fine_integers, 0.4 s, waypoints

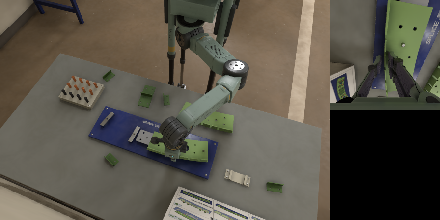R 794 124 915, -2 2 -100, -99 -13 2, 18. Base. Camera 1084 222 1823, -45 -20 -87, -36 93 -3
79412,12404,91541,23642,-20664,-387,1798,0,0,0

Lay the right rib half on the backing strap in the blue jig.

78698,12672,94581,23644,-20662,-385,1800,-17,-17,1
